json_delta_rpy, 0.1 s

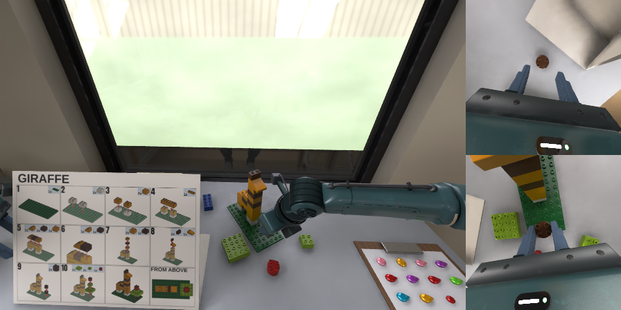R 471 -84 805, 36 20 -91, 51 -86 1, 30. L 391 570 815, 9 -18 -98, -91 -41 0, 51. Base. Camera 119 4 1254, 85 4 -52, 4 -100 0

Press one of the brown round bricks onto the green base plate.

{"right": {"position": {"x": -0.1, "y": -0.4, "z": -7.0}, "rotation": {"roll": 0.0, "pitch": 0.0, "yaw": -0.5}, "grip": 0.00}}
